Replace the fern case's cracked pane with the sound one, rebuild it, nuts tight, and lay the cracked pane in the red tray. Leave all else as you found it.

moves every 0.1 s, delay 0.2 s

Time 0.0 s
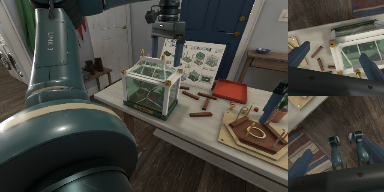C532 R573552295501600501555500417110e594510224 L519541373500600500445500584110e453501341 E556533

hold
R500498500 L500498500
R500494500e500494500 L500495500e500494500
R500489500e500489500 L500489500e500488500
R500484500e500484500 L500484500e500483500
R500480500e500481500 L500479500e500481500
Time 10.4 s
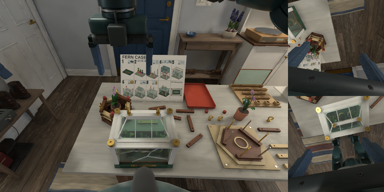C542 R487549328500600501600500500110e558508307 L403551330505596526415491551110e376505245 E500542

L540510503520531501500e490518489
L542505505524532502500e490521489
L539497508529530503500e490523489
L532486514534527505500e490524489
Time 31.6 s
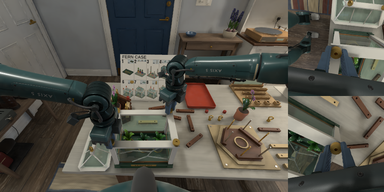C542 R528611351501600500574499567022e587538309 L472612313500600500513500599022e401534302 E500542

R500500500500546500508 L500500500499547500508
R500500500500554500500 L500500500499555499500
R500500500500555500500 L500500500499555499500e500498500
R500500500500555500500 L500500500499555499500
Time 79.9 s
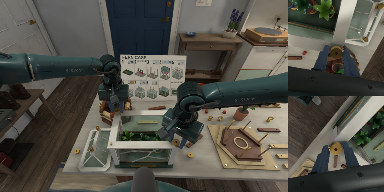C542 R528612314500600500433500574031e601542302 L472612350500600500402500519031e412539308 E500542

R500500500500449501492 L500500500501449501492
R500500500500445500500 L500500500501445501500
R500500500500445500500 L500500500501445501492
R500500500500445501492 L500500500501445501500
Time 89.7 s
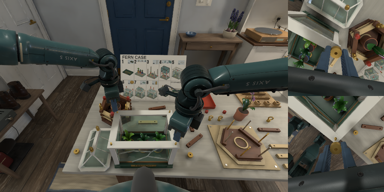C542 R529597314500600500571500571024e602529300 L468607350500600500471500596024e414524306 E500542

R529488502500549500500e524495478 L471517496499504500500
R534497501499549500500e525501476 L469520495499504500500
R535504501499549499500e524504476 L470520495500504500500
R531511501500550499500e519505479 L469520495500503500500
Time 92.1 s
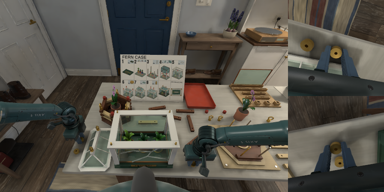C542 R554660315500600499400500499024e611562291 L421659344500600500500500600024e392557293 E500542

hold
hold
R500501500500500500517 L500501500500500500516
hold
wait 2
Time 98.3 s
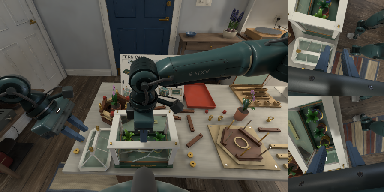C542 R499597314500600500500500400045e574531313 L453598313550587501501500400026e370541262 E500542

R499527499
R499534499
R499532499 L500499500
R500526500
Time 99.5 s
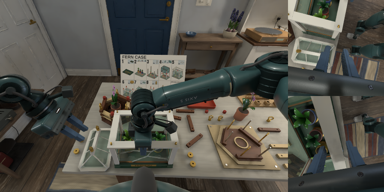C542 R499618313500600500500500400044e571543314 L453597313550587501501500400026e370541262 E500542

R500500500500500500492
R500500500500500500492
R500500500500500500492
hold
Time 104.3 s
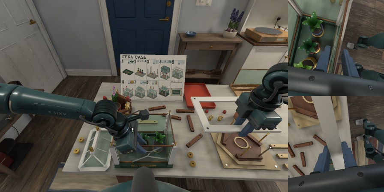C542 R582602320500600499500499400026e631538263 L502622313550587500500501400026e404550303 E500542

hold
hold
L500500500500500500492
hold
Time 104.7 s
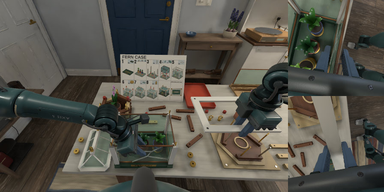C542 R582602320500600499500499400026e631538263 L501624313550587500500500400026e404551303 E500542

L500500499500500500492
hold
L500499500500500500495
hold
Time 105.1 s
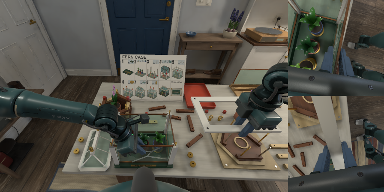C542 R582602320500600499500499400026e631538263 L501624313550587500500500400012e404551303 E500542

L500500500500500500497
hold
hold
hold
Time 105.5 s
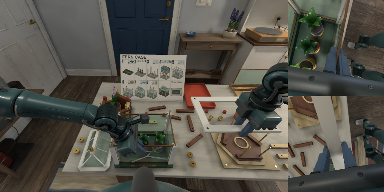C542 R582602320500600499500499400026e631538263 L501624313550587500500500400004e404551303 E500542

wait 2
L500489500
L500478500e497484500
R500498500502500500500 L501466500
L500459500
L500456501500500499500
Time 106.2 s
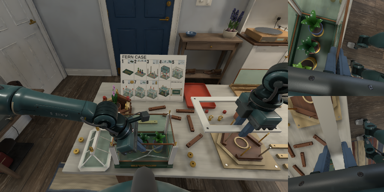C542 R582602320500600500500500400026e631538263 L501618312549587500500500400004e403546303 E500542

L501456501
L501457501
L501457500e498477496
L501457500e497476495
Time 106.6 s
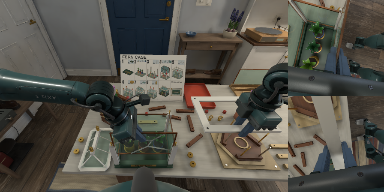C542 R582602320500600500500500400026e631538263 L501602313550587500500500400004e401539302 E500542

L500458500
L500464501
L500473501
L500486500
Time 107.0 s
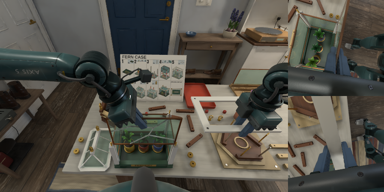C542 R582602320500600500500500400026e631538263 L501581312549587500500500400004e400528299 E500542

L500495500
hold
L500499499500500499500
hold
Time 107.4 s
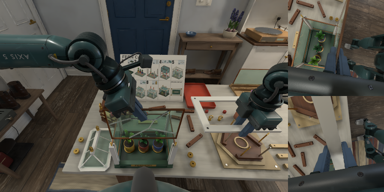C542 R582602320500600500500500400026e631538263 L501576313549587500500500400004e400526299 E500542

B500499499
B501498494
B502497484
B504495472
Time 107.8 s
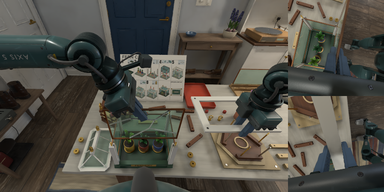C542 R582602320500600500500500400026e631538263 L501576312550587500500500400004e400527299 E500542

B506492460
B507490450
B508489441
B509487434
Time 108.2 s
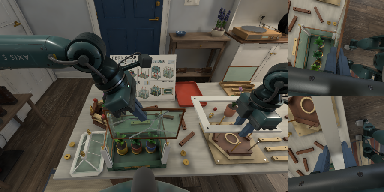C542 R582602320500600500500500400026e632538261 L501576312550587500500500400004e402527302 E500542

L500499500 B509486429
B509485426
B510485424
B510485423
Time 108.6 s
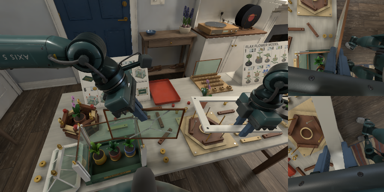C542 R582602320500600500500500400026e631538263 L501577313550587500500500400004e400527299 E500542

B510485425
B510486429
B509487435
B508488442
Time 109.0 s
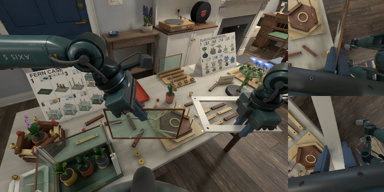C542 R582602320500600500500500400026e632538260 L501577313550587500500500400004e402527302 E500542

B506490451
B505493461
B504495472
B503497483
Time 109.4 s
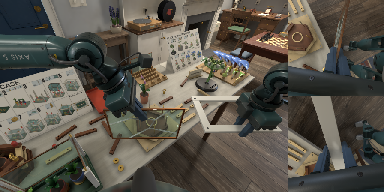C542 R582602320500600500500500400026e631538261 L501577313550587500500500400004e401527300 E500542

B501499493
B502499492
B504499482
B507498469
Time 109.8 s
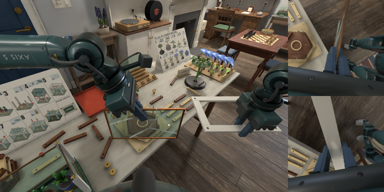C542 R582602320500600500500500400026e631538263 L501577313550587500500500400004e400527300 E500542

B510498458
B513497448
R500499500 B515497440
B516496433
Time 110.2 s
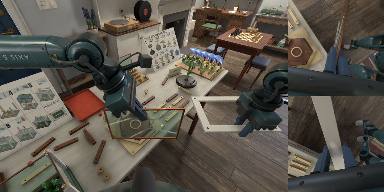C542 R582602320500600500500500400026e632538261 L501577313550587500500500400004e402527302 E500542

B517496428
B518495425
B518495424
B518495424
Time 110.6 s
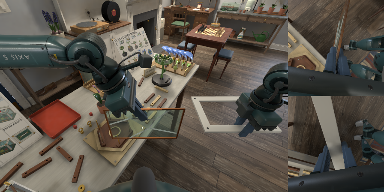C542 R582602320500600500500500400026e632538260 L501577313550587500500500400004e402527303 E500542

B517496426
B516496431
B515497437
B514497445
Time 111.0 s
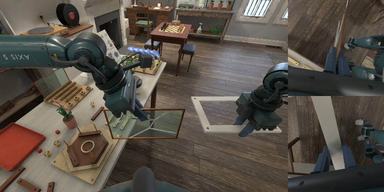C542 R582602320500600500500500400026e632538260 L501577313550587500500500400004e402527302 E500542

B511497454
B508498464
B506499475
B503500487
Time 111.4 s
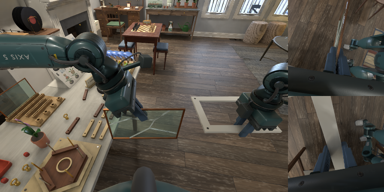C542 R582602320500600500500500400026e631538261 L501577313550587500500500400004e401527300 E500542

hold
hold
hold
hold
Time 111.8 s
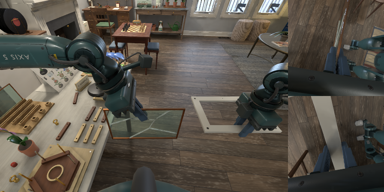C542 R582602320500600500500500400026e631538263 L501577313550587500500500400004e400527299 E500542

hold
L489499497498496501500
L478500495495492503500
L471500494493490504500
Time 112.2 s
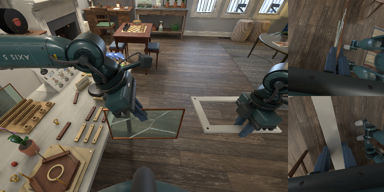C542 R582602320500600500500500400026e631538263 L501577312550587500500500400004e398527298 E500542

L467501493493488505500
L463501492493486506500
L460501491492485507500
L459501490492485507500e477499474
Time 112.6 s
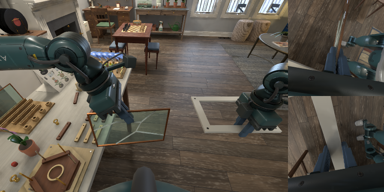C542 R582602320500600500500500400026e631538263 L490577310545589499515492401004e392527293 E500542

L459502491492485506500e478499472
L459501491492484507500
L458501491493484507500
L459502491494484507500
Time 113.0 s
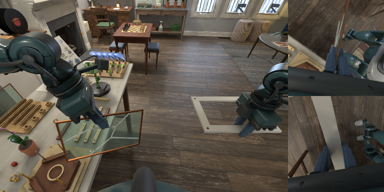C542 R582602320500600500500500400026e631538263 L470579306535594498541482411004e379527278 E500542

L459502491494484507500
L459501491494484508500
L459501491494484508500
L458501491495484507500
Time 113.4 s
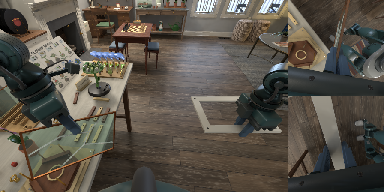C542 R582602320500600500500500400026e631538263 L452580303526596496564480426004e372531265 E500542

L458501491495484507500
L459501491495483508500
L459501492496483508500
L458502492497484508500
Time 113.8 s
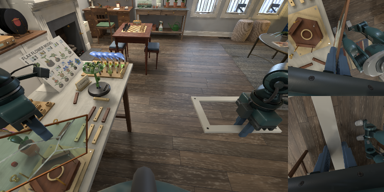C542 R582602320500600500500500400026e631538263 L434581299517598494582483446004e367537252 E500542

L458502491497484508500
L459501491497483508500
L459501492497483509500
L458501492498483509500
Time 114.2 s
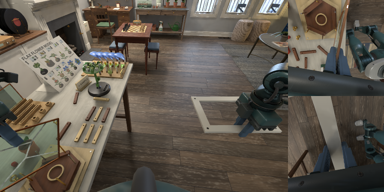C542 R582602320500600500500500400026e631538263 L416582295507599493595491469004e365542240 E500542

L458501491498483508500e502513479
L458501491499483508500
L459501492499483509500
L459501492499483509500
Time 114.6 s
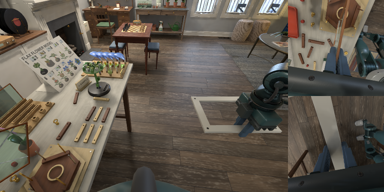C542 R582602320500600500500500400026e631538263 L397582292498600491600502495004e366547230 E500542

L459501492500484509500
L458501491501484509500e502499482
L458500491501483509500e502493483
L458500491501483509500e502491485
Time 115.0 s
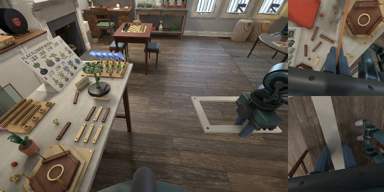C542 R582602320500600500500500400026e631538263 L382583289489599490598513518004e367550225 E500542

L458500492502483509500e502490488
L458501492502484509500e502490489
L459500492502484510500e501489491
L459500492503484510500e501490492
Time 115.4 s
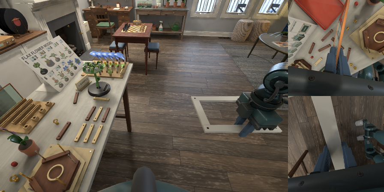C542 R582602320500600500500500400026e631538263 L363584285480597488587523543004e368546218 E500542

L459500492504484509500
L459500491504484509500
L459500492504484510500
L460501492504485510500
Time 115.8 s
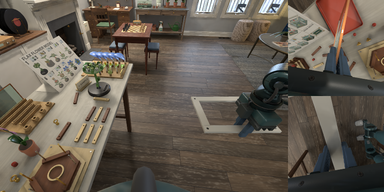C542 R582603320500600500500500400026e631538263 L343585281469594487568531566004e369543214 E500542

L461502492505485509500
L465505493505485509500
L469509494505485510500e499503501
L475515495506485510500
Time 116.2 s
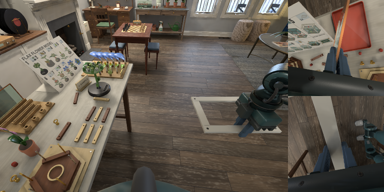C542 R582603320500600500500500400026e631538263 L326586277461591485546533582004e369542213 E500542

L481520496506486510500
L487524497506487509500
L492525498506488508500
L497519499504492505500
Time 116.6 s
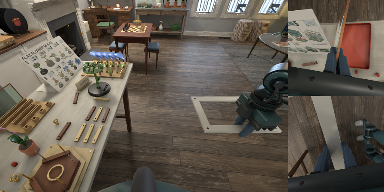C542 R582602320500600500500500400026e631538263 L316593275452586484522530593004e369542214 E500542

L500511500502497502500
L501504500500499501500
hold
hold
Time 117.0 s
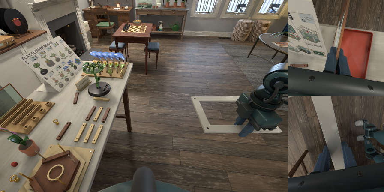C542 R582602320500600500500500400026e631538263 L314601275448584484511525596004e369542215 E500542

hold
hold
hold
L499499499
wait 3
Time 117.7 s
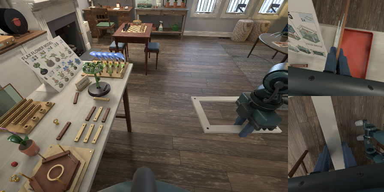C542 R582602320500600500500500400026e631538263 L314601275448584483511526596004e369542215 E500542

L500509500
L499520500
L498533500500501501500e497503507
L498541500e496503512
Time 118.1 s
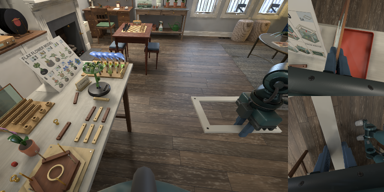C542 R582602320500600500500500400026e631538263 L314604275448584483510526596004e368542215 E500542

L499539500e496502514
L499532499e496501513
L500525498e497501511
L500520497e498501510
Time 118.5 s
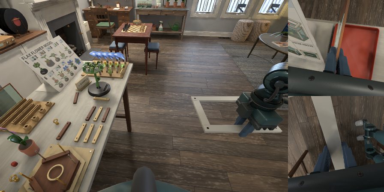C542 R582602320500600500500500400026e631538263 L313622276448584484511526596004e367543222 E500542

L500516496e499501508
L500513496e499501505
L500508494e500500502
Re501499499 L499505494500500501512e500501498
